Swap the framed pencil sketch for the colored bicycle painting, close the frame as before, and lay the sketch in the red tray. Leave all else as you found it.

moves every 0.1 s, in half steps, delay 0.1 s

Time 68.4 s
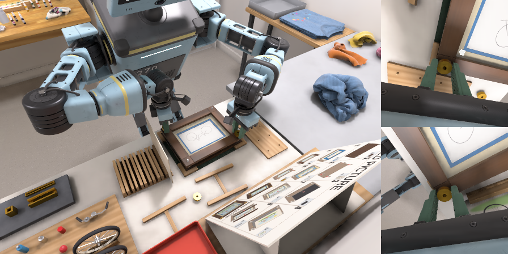C549 R471669395500600500537500407025e406603353 L539668385500600500438500578026e578622451

R499500497500392500500 L498502499498390499500
R499500497498392499500e500500500 L498502499498392499500e500504500
R499500497498390499500 L498502499498392499500
R502500497500390500500 L498502499500390500500
R502500497500390500500e500500500 L498502499500390500500e498506499
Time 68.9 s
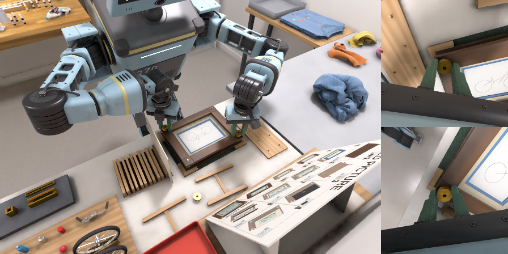C549 R471669395500600500600500496025e406604353 L539668385500600500403500475026e577625451

R502500497499390497500 L498502499500390500500
R502500497499390497500 L498502499500392500500
R502500497498390499500e498500499 L498502499500392500500e498506499
R502500497499392497500 L500502500500390500500
R502500497501392498500e496498500 L500502500499390497500
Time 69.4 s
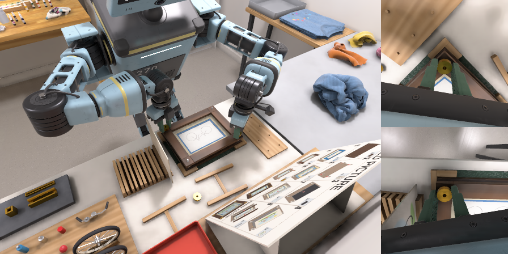C549 R471669395500600500561500579025e406604353 L539668385499600500463500407026e577626451

R501500498500390500500 L500502500501390498500
R501500498498398499500 L500502500500398500500
R501502498501438498500 L500502500500438500500
R501502498501478498500 L500502500500478500500
hold
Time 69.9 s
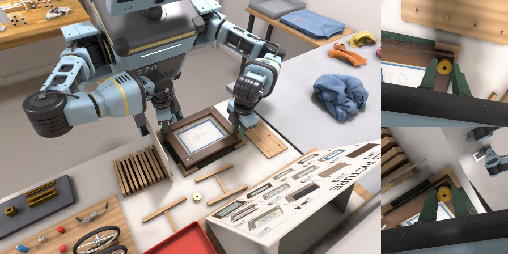C549 R471669395500600501477500597025e405605353 L539668385500600500550500413026e576628451

hold
R501502498500548500515e502494501 L500502500500548500515
R501502498500594500508 L500502500500594500507e506488501
R501500498499610502500 L500502500500608500500
R500498500499610502500 L501498498500610500500
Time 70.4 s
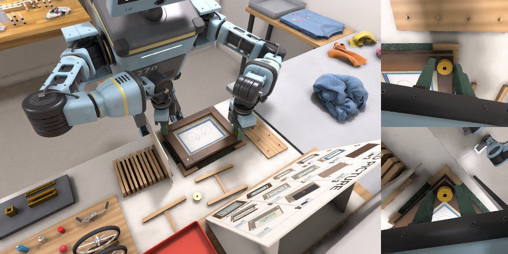C549 R471669395501600500510499600036e405604353 L539668385500600500519500402033e577627451

R500500500500608500500e503496502 L501500498502610501500
R500500500500610500500 L500500500502608501500e503488502
R500500500500610500500 L500500500502608501500
R500500500500608500500 L500498500500610500500
R499502502500610500500 L500500500500610500500
